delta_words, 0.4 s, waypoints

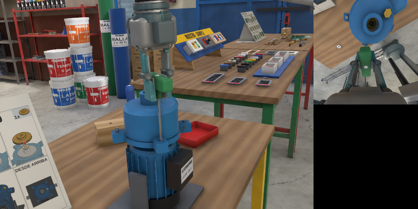R -6 150 536, 2 100 -1, 88 -1 48, 20. Base. Camera 451, -2 31 95, 100 5 0

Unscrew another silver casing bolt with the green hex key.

R left 1 up 6 near 1 ccw 37 close 9 B500500500
